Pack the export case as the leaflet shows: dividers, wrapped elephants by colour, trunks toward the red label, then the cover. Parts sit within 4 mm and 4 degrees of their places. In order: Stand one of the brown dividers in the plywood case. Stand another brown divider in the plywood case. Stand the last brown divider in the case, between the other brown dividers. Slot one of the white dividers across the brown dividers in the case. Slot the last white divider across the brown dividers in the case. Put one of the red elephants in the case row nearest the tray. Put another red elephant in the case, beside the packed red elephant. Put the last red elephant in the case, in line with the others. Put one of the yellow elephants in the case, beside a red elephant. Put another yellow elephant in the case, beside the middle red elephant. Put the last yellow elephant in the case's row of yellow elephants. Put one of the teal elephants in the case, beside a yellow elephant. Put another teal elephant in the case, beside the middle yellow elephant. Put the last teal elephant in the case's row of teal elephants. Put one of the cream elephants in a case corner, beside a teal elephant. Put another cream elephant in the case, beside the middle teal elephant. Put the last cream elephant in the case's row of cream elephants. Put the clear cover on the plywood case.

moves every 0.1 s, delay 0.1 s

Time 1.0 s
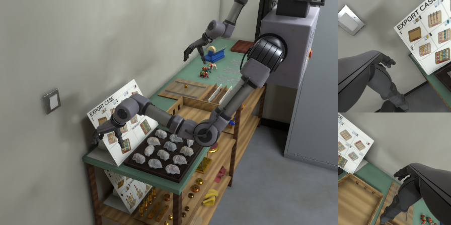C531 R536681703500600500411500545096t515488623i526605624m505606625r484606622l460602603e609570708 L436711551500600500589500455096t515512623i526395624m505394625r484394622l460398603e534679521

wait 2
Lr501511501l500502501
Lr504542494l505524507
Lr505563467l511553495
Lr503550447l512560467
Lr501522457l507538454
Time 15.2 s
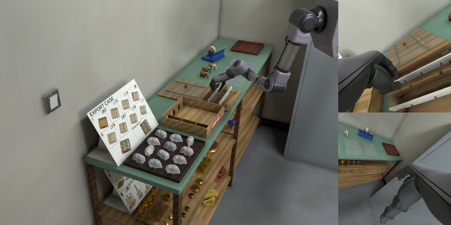C531 R755681791500600500477500597096t515488623i526605624m505606625r484606622l460602603e805570738 L578744741487599504591514460014t515467624i522439626m505439626r489460566l473463559e638693654

L520512529501512500500
L511516515
L504512505
hold
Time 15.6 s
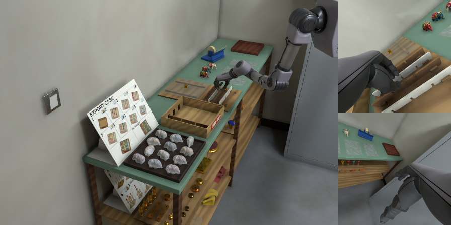C531 R755681791500600500477500597096t515488623i526605624m505606625r484606622l460602603e805570738 L584749749488599506586514451014t515467624i522439626m505439626r489460566l473463559e642693660

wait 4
L499500500
hold
hold
hold
L501508500
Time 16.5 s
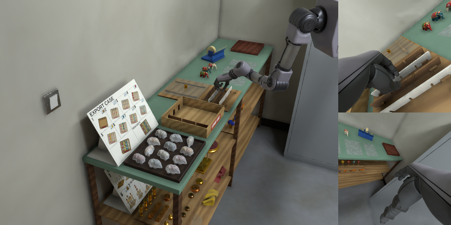C531 R755681791500600500477500597096t515488623i526605624m505606625r484606622l460602603e805570738 L584749749488599507586514451014t515467624i522439626m505439626r489460566l473463559e642693659

L502515499500501500500
L503518499
L501516500t500498500i500503500m500502500
L500510500t500495500i499506500m500506500
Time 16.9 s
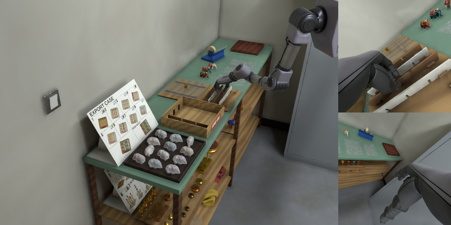C531 R755681791500600500477500597096t515488623i526605624m505606625r484606622l460602603e805570738 L584755749488599507586514450014t515467624i522439626m505439626r489460566l473463559e642693660

L500505500
Lt500495500i499507500m500506500
Lt500495500i499506500m500506500
Lt500495500i500502499
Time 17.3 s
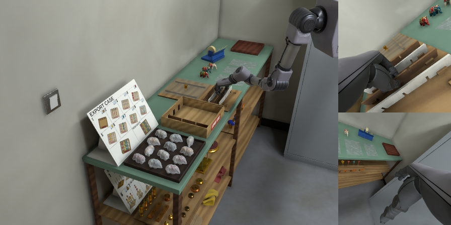C531 R755681791500600500477500597096t515488623i526605624m505606625r484606622l460602603e805570738 L584757749488599507586514450002t515463625i521445626m505445626r489460566l473463559e642693661

L500500500t502484494i499510496m500507496r500500499l500499499
Lt505468483i499518491m500514490r500500497l500500498
Lt507456472i498523487m500519486l500500497
L500498500t507458473r500500497
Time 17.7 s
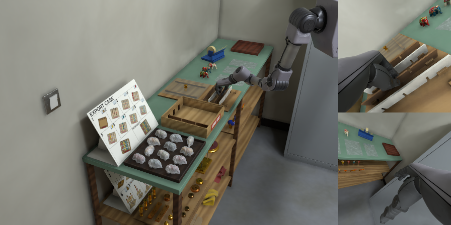C531 R755681791500600500477500597096t515488623i526605624m505606625r484606622l460602603e805570738 L584757749488599507586514450000t514460624i521447626m505448625r489460564l473462558e642693661

L500491500t508458474i498526486m500521487r500500497l500500498
L500480500t508459475l500500498
L500467500r500500497l500500498
L498457498500498500500
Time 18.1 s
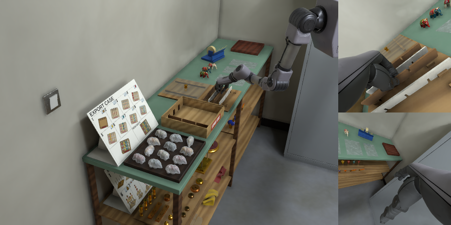C531 R755681791500600500477500597096t515488623i526605624m505606625r484606622l460602603e805570738 L584751749488599507586514450000t514459624i521447626m505447625r489460561l473463555e642694659

L491457489500491500500r500499497l500499498
L483465479500482500500
L476477470500474500500
L473491467499470499500r500499499l500499498
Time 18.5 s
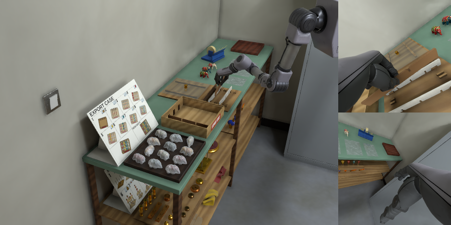C531 R755681791500600500477500597096t515488623i526605624m505606625r484606622l460602603e805570738 L580734743487599506593514467000t514459624i521447626m505447625r488459557l473462553e639693656

L472498465499468499500
L471500465499467500500
L470500464499467500500r500499499l500499499
L470500464499467500500
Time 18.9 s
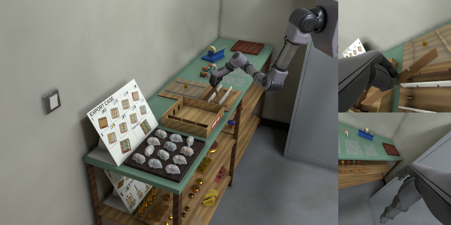C531 R755681791500600500477500597096t515488623i526605624m505606625r484606622l460602603e805570738 L568733728487599499598513512000t514459624i521447626m505447625r488458557l472461551e630691656

L470500464499467500500
L471500465499468500500
L470500464499468500500
L469501463499467500500
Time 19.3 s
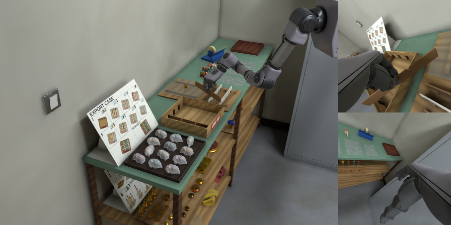C531 R755681791500600500477500597096t515488623i526605624m505606625r484606622l460602603e805570738 L556733713489599493582513555000t514459624i521447626m505447625r488457556l472460551e619687658

L471505464499469500500
L475509468499474500500
L482514478499484500500
L490515488500493500500
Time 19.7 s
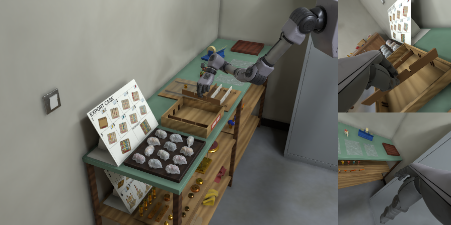C531 R755681791500600500477500597096t515488623i526605624m505606625r484606622l460602603e805570738 L544736699493599489554513583000t514459624i521447626m505447625r488457556l472460551e610682660

L497510496500498500500
hold
hold
hold
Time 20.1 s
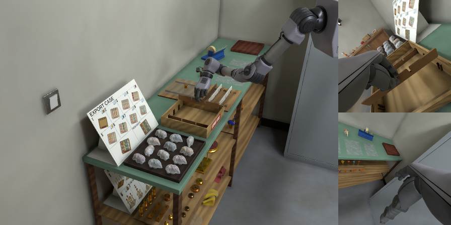C531 R755681791500600500477500597096t515488623i526605624m505606625r484606622l460602603e805570738 L542739697494599489551513585000t514459624i521447626m505447625r488457556l472460551e610681661

L501508499
L501516498
L501522499
L500523500
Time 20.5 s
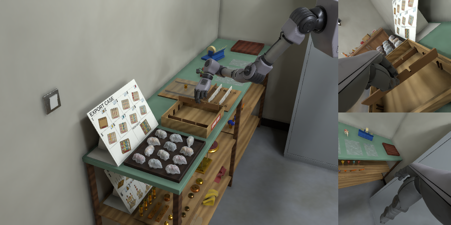C531 R755681791500600500477500597096t515488623i526605624m505606625r484606622l460602603e805570738 L543744696494599489551513585000t514459624i521447626m505447625r488457556l472460551e611682663

L500525500
L500524500
L500522500
L500517500
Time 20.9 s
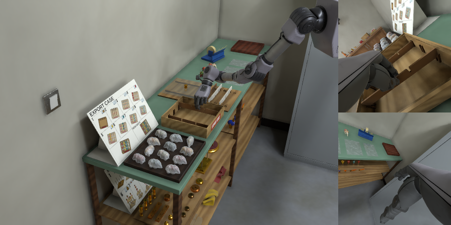C531 R755681791500600500477500597096t515488623i526605624m505606625r484606622l460602603e805570738 L543754696494599488551513585000t514459624i521447626m505447625r488457556l472460551e613681670

L500510500
hold
hold
hold
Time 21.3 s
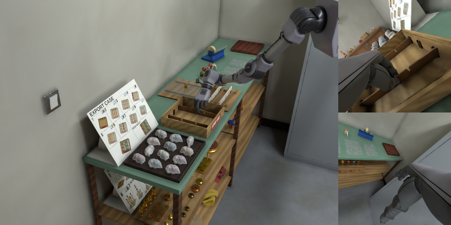C531 R755681791500600500477500597096t515488623i526605624m505606625r484606622l460602603e805570738 L543758696493599489551513585000t514459624i521447626m505447625r488457556l472460551e614681672

Lt504478490i499514494m500511494
Lt499500500i500501500m500501500
Lt500501500i500499500m500499500
hold
Lt500500499i500499499m500499499
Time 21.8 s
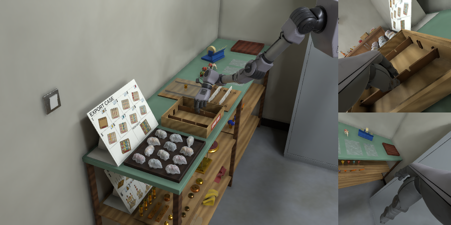C531 R755681791500600500477500597096t515488623i526605624m505606625r484606622l460602603e805570738 L543758696493599489551513585002t514462624i521445626m505446626r488457556l472460551e614681672

hold
L500499500t500504500i500495500m500495500
L500497500t500507500i501492499m500493500r500502505l500501504
L500490500t501506501i501495500r500501505l500501505
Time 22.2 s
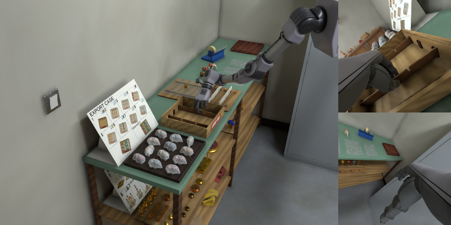C531 R755681791500600500477500597096t515488623i526605624m505606625r484606622l460602603e805570738 L543757696494599489551513585009t514465624i522440626m505441625r488458557l472460551e614681671

L501481501500501500500t501502501i500498500m500498500r500501505l500501505
L504471509500508500500r500501505l500501504
L508467520500516500500i500501500r500501505l500501504
L515475535500527500500
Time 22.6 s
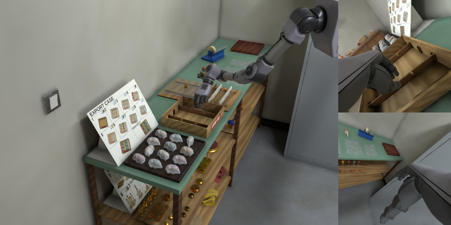C531 R755681791500600500477500597096t515488623i526605624m505606625r484606622l460602603e805570738 L544746700492599490561513578014t515467625i522438626m505439625r489460564l473462558e614683663

L519488546500535500500
L522497552500539500500
L522500552500539500500
L522500552501540500500
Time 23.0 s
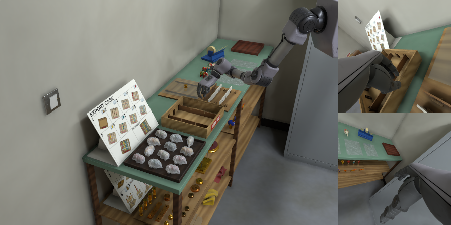C531 R755681791500600500477500597096t515488623i526605624m505606625r484606622l460602603e805570738 L553743721488599494592513536013t515467625i522439626m505439625r489460566l473462559e623688662

L522500552501540501500
L522500552501540501500
L522501553501540500500
L520503550502536500500
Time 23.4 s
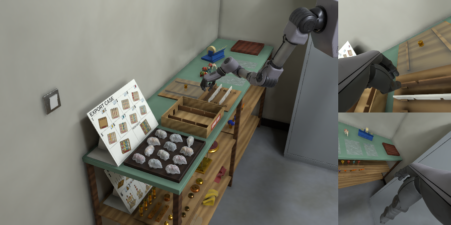C531 R755681791500600500477500597096t515488623i526605624m505606625r484606622l460602603e805570738 L562743743487599502597513480013t515467625i522439626m505439625r489460566l473462559e629690664

L518506545502531500500
L513511532501521500500
L507515518501510500500
L503512507
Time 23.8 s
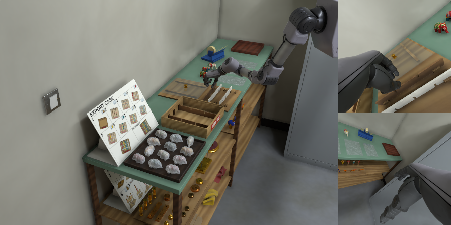C531 R755681791500600500477500597096t515488623i526605624m505606625r484606622l460602603e805570738 L568747757488599506586514451013t515467625i522439626m505439625r489460566l473462559e631689670

hold
hold
hold
L501508500
L501515500
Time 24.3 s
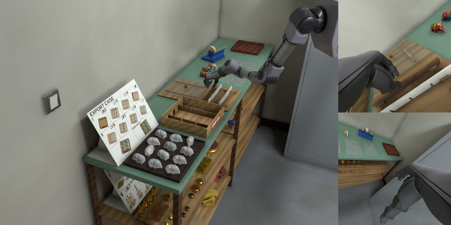C531 R755681791500600500477500597096t515488623i526605624m505606625r484606622l460602603e805570738 L568749757488599507586514451013t515467625i522439626m505439625r489460566l473462559e631689671

L501518500
L500516500t500497500i500502500m500501501
L500511500t500494500i499506500m500504501
Lt500494500m500505500
